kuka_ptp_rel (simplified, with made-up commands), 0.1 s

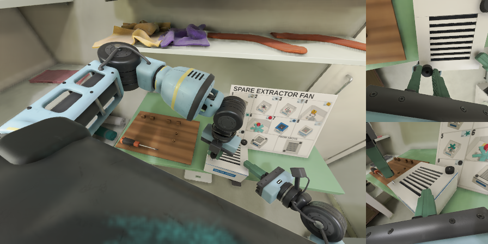R joints 4 23 -9 130 -122 55 -33, 392 -115 961, 56 75 -36, 80 -60 0, 0. L joints 110 16 -104 109 94 -76 82, 364 15 994, -1 0 -100, -17 -98 0, 24. Torso joints 496. Base. Camera 114 33 1419, 61 27 -74, 41 -91 0

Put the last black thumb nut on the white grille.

L: PTP_REL {A1 -0.26, A2 -0.15, A3 -0.52, A4 0.55, A5 -1.06, A6 0.30, A7 1.00}
L: GRIP(0.0)
